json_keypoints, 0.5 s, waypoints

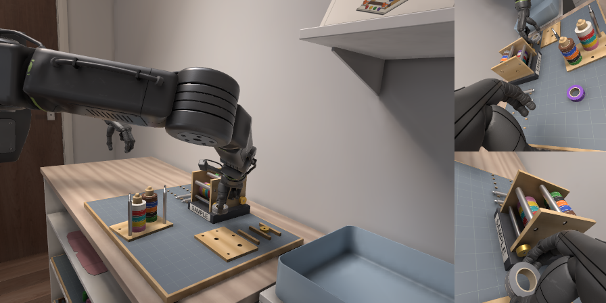R 552 -189 87, -11 12 -99, 72 69 0, 38, tips 12 13 104, 20 63 105, 6 63 105, -8 34 50, -18 33 45. L 440 217 190, 0 0 -100, -53 85 0, 53, tips 12 -6 104, 20 -72 105, 6 -72 105, -8 -34 56, -18 -33 50. Base. Camera 19 -768 401, 67 71 -20, 73 -68 6
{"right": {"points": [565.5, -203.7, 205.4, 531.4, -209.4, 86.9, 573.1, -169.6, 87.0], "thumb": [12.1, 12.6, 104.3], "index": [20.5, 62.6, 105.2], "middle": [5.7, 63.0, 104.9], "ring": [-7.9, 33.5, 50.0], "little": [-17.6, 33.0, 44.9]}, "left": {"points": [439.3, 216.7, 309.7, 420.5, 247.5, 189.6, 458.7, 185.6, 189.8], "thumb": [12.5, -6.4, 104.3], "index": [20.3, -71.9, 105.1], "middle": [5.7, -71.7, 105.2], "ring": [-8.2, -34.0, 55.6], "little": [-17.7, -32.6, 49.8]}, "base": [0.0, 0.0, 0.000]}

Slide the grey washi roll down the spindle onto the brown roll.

{"right": {"points": [470.3, -152.6, 287.6, 441.7, -161.3, 169.4, 462.7, -123.4, 169.4], "thumb": [13.3, 25.7, 102.3], "index": [19.7, 56.7, 104.2], "middle": [5.5, 56.6, 103.2], "ring": [-7.9, 33.6, 48.9], "little": [-17.7, 34.0, 43.2]}, "left": {"points": [440.0, 216.6, 310.0, 420.4, 246.8, 189.9, 459.1, 185.5, 190.1], "thumb": [12.5, -6.2, 104.3], "index": [20.2, -71.5, 105.1], "middle": [5.7, -71.8, 105.2], "ring": [-8.2, -34.1, 54.7], "little": [-18.0, -33.0, 49.4]}, "base": [-0.5, -0.7, 0.000]}
